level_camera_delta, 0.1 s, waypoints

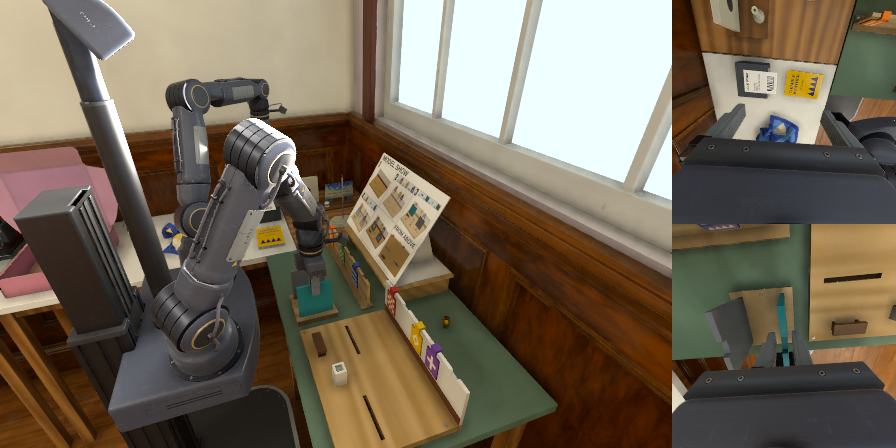R -80 624 753, 0 100 0, 31 0 -95, 22. L -286 396 1292, 0 100 0, 31 0 -95, 110. Base. Camera 719, -2 49 87, 100 3 0

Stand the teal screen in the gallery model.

R500509500500500500493 L500500499500500500500 B500500500
